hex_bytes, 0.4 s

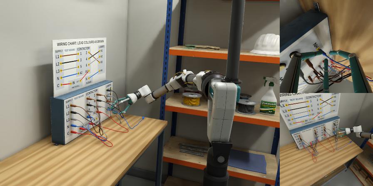R -171 594 1861, -79 41 -46, 59 29 -76, 26, tips 0 -22 199, 16 9 198, -16 8 198. Base. Camera 1525, 1 24 97, 100 -5 0

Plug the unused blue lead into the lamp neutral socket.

800800800800800800FFF8008008007817B27E28757BF7E7800800800
